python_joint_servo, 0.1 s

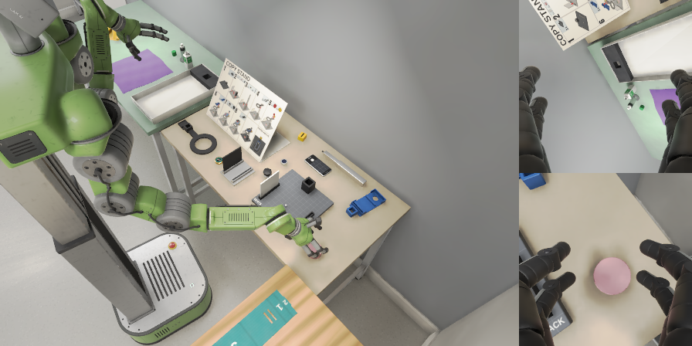R joints 29 -8 45 50 20 -55 96, 587 -454 80, 59 -24 -77, -38 -92 0, 70, tips 18 -43 147, 18 43 147, -18 43 146, -18 -43 146. L joints 55 -34 90 89 146 152 61, 387 444 440, 61 10 -79, -76 38 -53, 126, tips 18 74 147, 18 -74 147, -18 -74 147, -18 74 147. Torso joints 782. Base. Camera 113 -837 1203, 32 53 -79, 86 -52 0
right.servo_j([0.503, -0.146, 0.790, 0.864, 0.357, -0.959, 1.672])
right.gripper.move(0.070)
right.move_thumb(0.018, -0.043, 0.147)
right.move_index(0.018, 0.043, 0.147)
right.move_middle(-0.018, 0.043, 0.146)
right.move_ring(-0.018, -0.043, 0.146)
left.servo_j([0.967, -0.588, 1.579, 1.553, 2.543, 2.648, 1.057])
left.gripper.move(0.126)
left.move_thumb(0.018, 0.074, 0.147)
left.move_index(0.018, -0.074, 0.147)
left.move_middle(-0.018, -0.074, 0.147)
left.move_ring(-0.018, 0.074, 0.147)
torso.move(0.782)
base.move(0.000, 0.000, 0.000)

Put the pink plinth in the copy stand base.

right.servo_j([0.510, -0.127, 0.768, 0.849, 0.338, -0.923, 1.665])
left.servo_j([0.969, -0.589, 1.579, 1.554, 2.544, 2.648, 1.056])
